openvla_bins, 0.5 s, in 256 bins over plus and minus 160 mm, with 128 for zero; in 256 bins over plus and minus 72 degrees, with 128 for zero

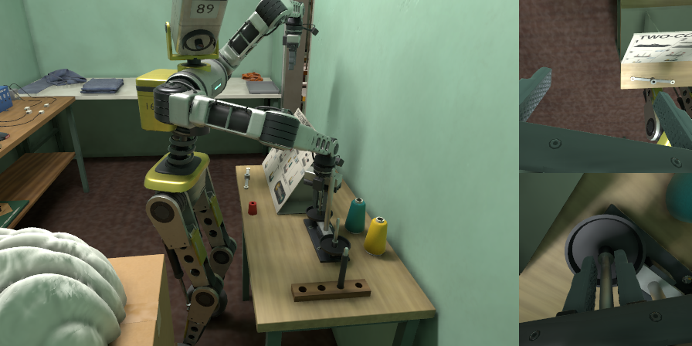R 200 107 1182, -2 90 44, 85 24 -47, 20. L 138 -457 1508, -2 90 44, -15 43 -89, 110. Base. Camera 689, 2 -90 -44

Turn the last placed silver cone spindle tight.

128 128 128 129 81 106 47 128 128 128 128 128 128 255 128 128 128
